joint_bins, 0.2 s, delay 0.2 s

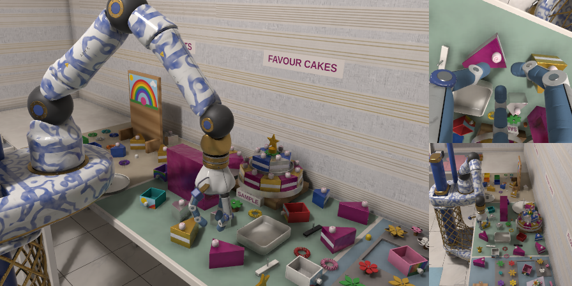R joints 57 39 -16 101 15 43 -160, 232 -444 893, 0 1 -100, 18 98 1, 32, tips 0 -24 146, 21 12 146, -21 12 146. Torso joints 558. Base. Camera -324 -982 1391, 67 65 -36, 70 -71 2

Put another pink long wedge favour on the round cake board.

129 128 129 128 128 128 128 57 128 128 128 128 128 128 128 128 128 128 128 128 128
